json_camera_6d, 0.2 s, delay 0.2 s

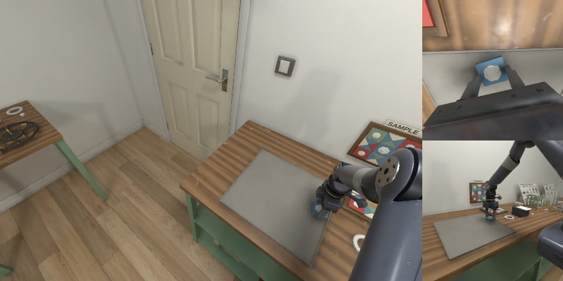R 444 276 765, -1 74 67, -39 61 -68, 56. Base. Camera 771, 0 -72 -70
{"arm": {"position": [0.444, 0.276, 0.765], "rotation": [0.919, 0.272, -0.286, -0.394, 0.614, -0.683], "gripper": 0.056}, "base": [0.000, 0.000, 0.000]}

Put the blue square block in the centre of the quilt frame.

{"arm": {"position": [0.478, 0.258, 0.752], "rotation": [0.999, 0.030, -0.021, -0.036, 0.677, -0.735], "gripper": 0.051}, "base": [0.000, 0.000, 0.000]}
